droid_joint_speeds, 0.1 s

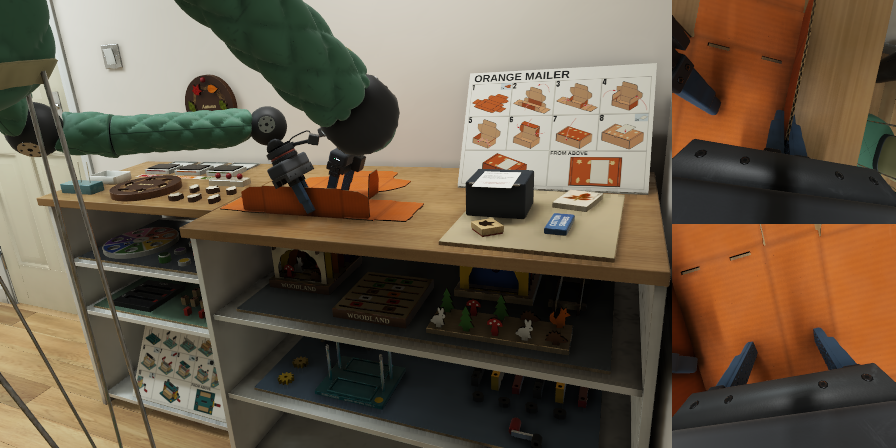R joints 40 19 -50 66 59 -76 -65, 859 -77 17, -2 34 -94, 100 7 0, 80. L joints 38 20 -64 85 55 -66 -34, 721 -85 24, 3 -42 -91, -100 -7 -1, 3. Torso joints 916. Base. Camera -278 -783 400, 80 51 -33, 50 -86 -9

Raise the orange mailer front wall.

[0.03, 0.08, 0.03, 0.23, 0.02, -0.15, 0.13, 0.27, 0.02, 0.01, 0.01, 0.04, 0.00, -0.04, 0.03, 1.00, -0.001, 0.000, 0.000, 0.00]
